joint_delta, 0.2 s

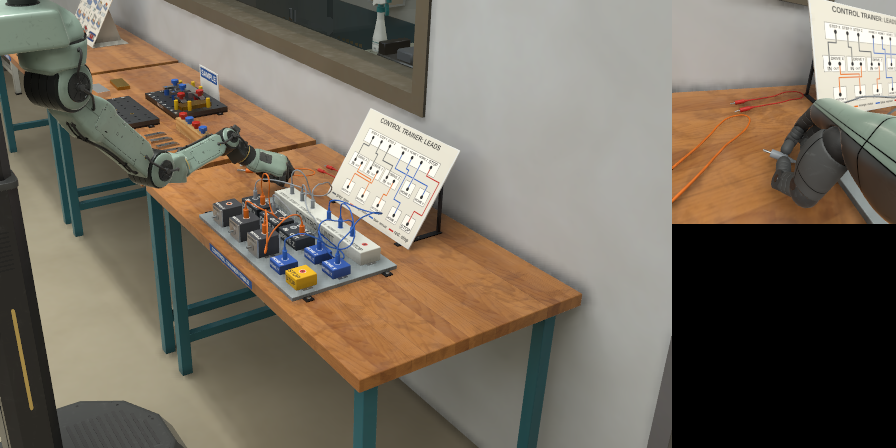R joints -31 37 52 -36 -51 90, 802 336 25, 37 35 -86, 79 -60 9, 0, tips 22 42 129, 25 66 131, 8 54 76, -14 51 67. Torso joints 575. Base. Camera -350 -1844 1078, 48 76 -44, 85 -53 1

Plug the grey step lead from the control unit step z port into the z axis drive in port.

R500499507503494495500t500505498i501494497m500500500r500500500 B500500500
